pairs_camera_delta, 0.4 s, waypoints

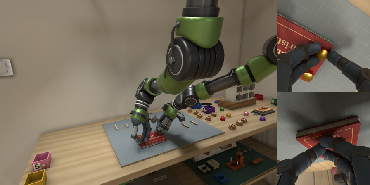R 94 189 773, -55 84 4, 18 17 -97, 0, tips 0 -5 144, 12 3 143, -12 4 146. L 14 213 702, 7 97 24, -68 22 -70, 10, tips 0 14 144, 12 -13 147, -12 -14 147. Base. Camera 415, -7 -97 -24

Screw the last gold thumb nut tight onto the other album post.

R: position x=+2 y=+5 z=+1 rotation rx=+0.1 ry=+0.0 rz=-0.3 thumb thumb_x=+0 thumb_y=+1 thumb_z=+0 index index_x=+0 index_y=+2 index_z=+2 middle middle_x=+0 middle_y=+1 middle_z=-1 | L: position x=-2 y=-1 z=+3 rotation rx=+3.8 ry=+55.8 rz=+13.7 grip=-10 thumb thumb_x=+0 thumb_y=-5 thumb_z=-2 index index_x=+0 index_y=+7 index_z=-3 middle middle_x=+0 middle_y=+6 middle_z=-2 | base forward=+0 left=+0 turn_left=+0.0
